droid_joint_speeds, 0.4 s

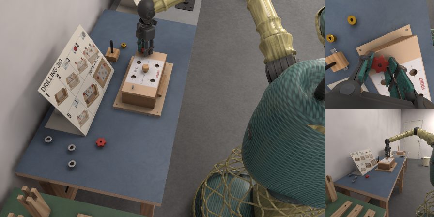R joints 144 65 28 109 -74 -74 167, 654 -486 132, 0 0 -100, -68 73 0, 38. Torso joints 590. Base. Camera 560 636 1115, -2 -61 -79, -99 -7 7

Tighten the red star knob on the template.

[0.00, 0.00, 0.00, 0.00, 0.00, 0.00, 0.02, 0.52, 0.000, 0.000, 0.000, 0.000]
